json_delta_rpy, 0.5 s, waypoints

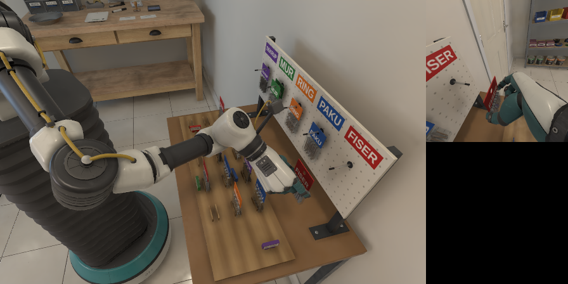R 383 -715 233, 61 -35 -71, -50 -87 0, 39, tips 15 10 124, 16 83 126, 6 45 62, -10 43 56, -22 42 51. Base. Camera 0 -809 716, 48 51 -71, 72 -69 -1

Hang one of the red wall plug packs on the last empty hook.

{"arm": {"position": {"x": 35.3, "y": -24.1, "z": 1.0}, "grip": 0.25, "thumb": {"thumb_x": 1.1, "thumb_y": 21.4, "thumb_z": -2.6}, "index": {"index_x": 1.6, "index_y": -22.0, "index_z": -3.0}, "middle": {"middle_x": 0.0, "middle_y": 0.0, "middle_z": -0.1}, "ring": {"ring_x": -0.1, "ring_y": 0.3, "ring_z": -0.2}, "little": {"little_x": 0.6, "little_y": -0.8, "little_z": 0.6}}}
